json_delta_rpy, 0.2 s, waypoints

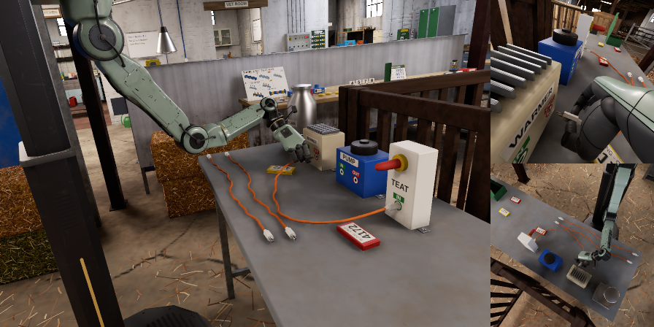R 701 -162 38, 34 -13 -93, -35 -94 0, 4, tips 23 39 128, 24 70 131, 8 54 76, -14 52 67. Base. Camera -130 -1016 482, 51 79 -34, 82 -57 -9

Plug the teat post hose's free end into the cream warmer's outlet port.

{"arm": {"position": {"x": 10.5, "y": -3.3, "z": 0.9}, "rotation": {"roll": 0.0, "pitch": -0.2, "yaw": 0.1}, "grip": 0.00, "thumb": {"thumb_x": 2.0, "thumb_y": 12.5, "thumb_z": -5.5}, "index": {"index_x": 2.1, "index_y": -11.5, "index_z": -6.5}, "middle": {"middle_x": 0.0, "middle_y": 0.0, "middle_z": 0.1}, "ring": {"ring_x": 0.0, "ring_y": 0.0, "ring_z": 0.1}}}
